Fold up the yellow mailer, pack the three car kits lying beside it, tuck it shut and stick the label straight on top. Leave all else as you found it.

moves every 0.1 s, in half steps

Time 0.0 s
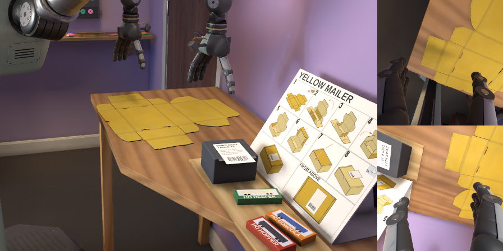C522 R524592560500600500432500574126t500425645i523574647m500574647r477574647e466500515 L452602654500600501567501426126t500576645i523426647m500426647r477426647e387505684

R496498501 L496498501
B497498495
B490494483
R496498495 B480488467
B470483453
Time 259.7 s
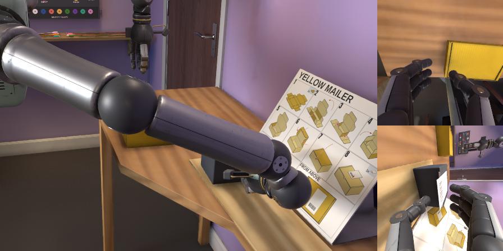C522 R540620488474526593493403525040t500470645i523528646m500528647r477528647e478562423 L466596612500600500527501404035t500527645i523475646m500475646r477475647e402502645

R493502519
hold
R497498503
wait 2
Rt500507500i500497501m500496501r500496501
Rt500506501m500497501r500497501
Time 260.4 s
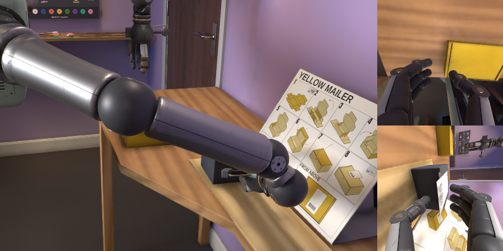C522 R540621490475526593493403525039t500471645i523528647m500527647r477527647e478562423 L466596612500600500527501404035t500527645i523475646m500474646r477474646e402502645

Rt500506501i500497501m500496501r500497501
Rt500507500i500497501m500495500r500497501
Rt500508500i500497501m500495500r500497501
Rt500508499i500496500m500494499r500496500
Rt500508499i500496500m500494499r500495500
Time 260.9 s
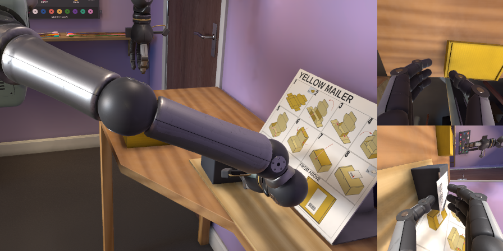C522 R540621490474526593493403525023t500481646i523524648m500521647r477523648e478562423 L466596612500600500527501404035t500527645i523475646m500474646r477474646e402502645

Rt500509499i500495500m500494499r500495500
Rt500509498i500495500m500495499r500495499
Rt500508498i500495499m500495499r500494499
Ri500495499m500495499r500494499
Ri500495499m500495499r500495499
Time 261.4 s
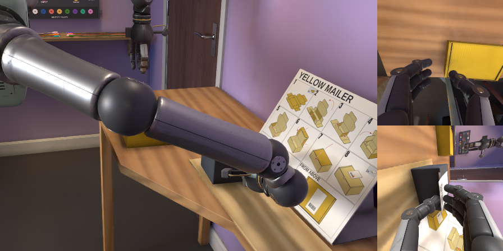C522 R540621490474526593493403525004t500492644i523517648m500514646r477515647e478562423 L466596612500600500527501404035t500527645i523475646m500474646r477474646e402502645

Ri500495499m500495499r500495499
Rt500501500i500495499m500495499
Rm500495499
Rt500502500m500495499
Ri500499500m500494499r500498500
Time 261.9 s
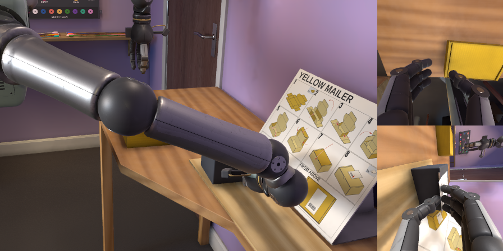C522 R540621490475526593493403525000t500493644i523510646m500509646r477510647e478562423 L466596612500600500527501404035t500527645i523475646m500474646r477474646e402502645

Rt500504499m500494498r500499500
Rm500492497
Rt500505499r500499500
Rt500505498
R496496501r500498499
R495490504
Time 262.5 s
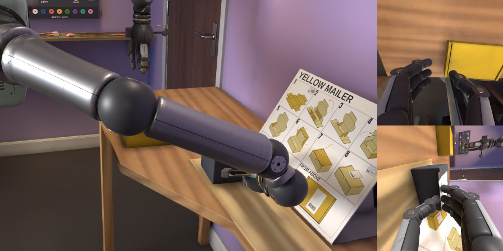C522 R540621490475526593493403525000t500494644i523510647m500508646r477510647e478562423 L466596612500600500527501404035t500527645i523475646m500474646r477474646e402502645

R495482505
R494470508
R494462510
R494458510
R494456510501500502500
